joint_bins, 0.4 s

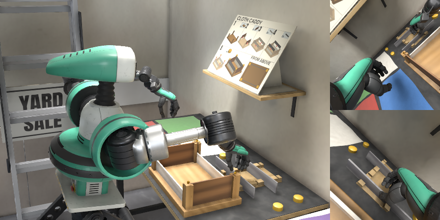R joints 109 14 -123 84 -121 42 -99, 608 24 873, 7 4 -100, 97 21 8, 17, tips 15 31 124, 21 63 125, 4 63 125, -13 63 121, -28 66 109. L joints 92 96 -73 129 83 -65 25, 428 327 1028, 0 0 -100, -98 18 0, 30, tips 15 -25 125, 21 -70 126, 4 -70 125, -13 -69 121, -28 -72 109. Torso joints 242. Base. Camera -269 -1227 1660, 38 86 -34, 92 -40 2

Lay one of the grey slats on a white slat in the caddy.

124 127 127 126 124 126 131 45 128 128 128 128 128 128 128 128 128 128 128 128 128 128 128 128 128 128 128 128 128 128 81 128 128 128 128 128 128 128 128 128 128 128 128 128 128 128 128 128 128 128
